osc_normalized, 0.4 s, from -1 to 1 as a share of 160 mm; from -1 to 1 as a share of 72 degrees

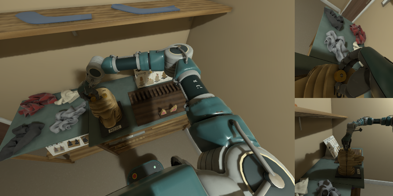R 542 150 273, 0 -1 -100, 32 95 -1, 30, tips 14 23 124, 24 68 125, 6 69 125, -10 40 59, -22 41 54. Base. Head -20 53. Camera 124 -27 722, 56 -20 -80, -34 -94 0

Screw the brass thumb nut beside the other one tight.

[0.000, 0.001, 0.004, 0.001, 0.003, 0.462, 0.37, 0.000, 0.000, 0.000, 0.000, 0.008, 0.006, 0.000, 0.000, 0.000, 0.000, 0.001, 0.019, 0.000, -0.004, 0.018, 0.000, 0.000, 0.000, 0.000, 0.000]
